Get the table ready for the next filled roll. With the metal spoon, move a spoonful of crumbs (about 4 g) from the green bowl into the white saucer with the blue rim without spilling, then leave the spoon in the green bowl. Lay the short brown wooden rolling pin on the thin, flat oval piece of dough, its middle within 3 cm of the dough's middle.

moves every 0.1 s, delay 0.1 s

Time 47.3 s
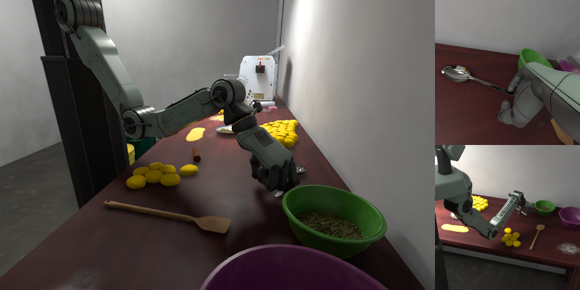C520 R538578382508599510565503424015t522532629i523580631m508552589r487548580e441549438

hold
R500500500
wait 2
R500501500
R500503500
R500503500
R500503500
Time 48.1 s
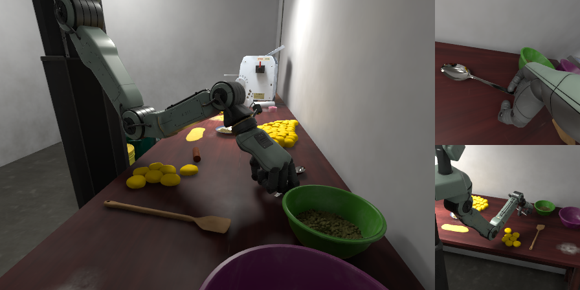C520 R538579382508599510565503424015t522532629i523580631m508552589r487548580e441549438

R500503500
R500503500
R500503500
R499504500
R499506500
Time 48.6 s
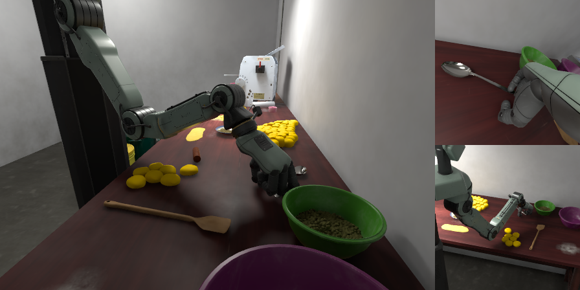C520 R538580382508599510565502424014t522532629i523580630m508552589r487548580e440549438

R499507500i500501501
R500500500
Ri499502502
hold
Ri499502501
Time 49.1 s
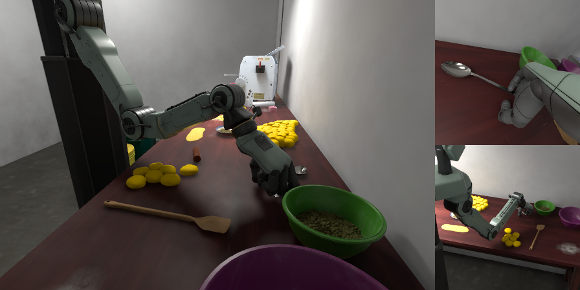C520 R539580381508599510565502424014t522533629i523580630m508552589r487548580e440549438

hold
hold
R500496501
R503492501501499501500
R512493502
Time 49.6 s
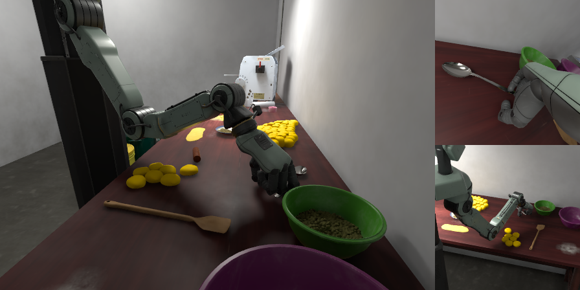C520 R539579382507599511566503425015t522533629i523582631m508552589r487548580e441548438

R519498504i500499500
R517503504
R511504503
hold
R501500500
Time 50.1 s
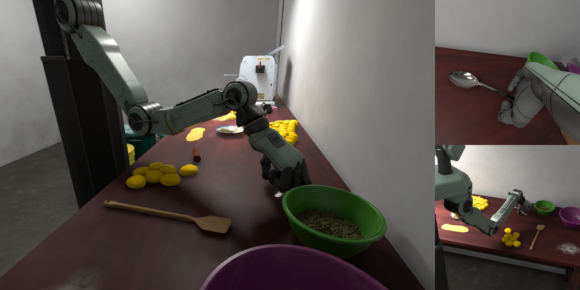C520 R546579384507599511566504425015t522532629i523581631m508552589r487548580e446545437

hold
hold
R500501500500501500500
R501502500500502500500
R501503500500502500500
R501503500
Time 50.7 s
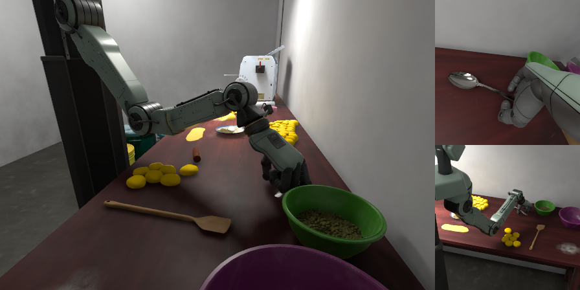C520 R546580384507599511564504424015t522532629i523581631m508552589r487548580e446545437

R500503500500501500500
R500503500
R500504500
R500505500
R500500500
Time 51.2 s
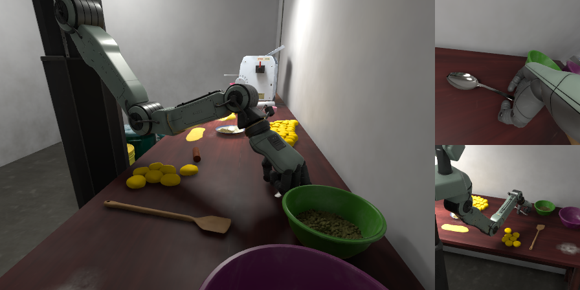C520 R546581383508599510563503423014t522532629i523580630m508552589r487548580e446545438

hold
Ri500501500
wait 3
Rt500502500i500499501
R500500501t500505500i500496501
hold
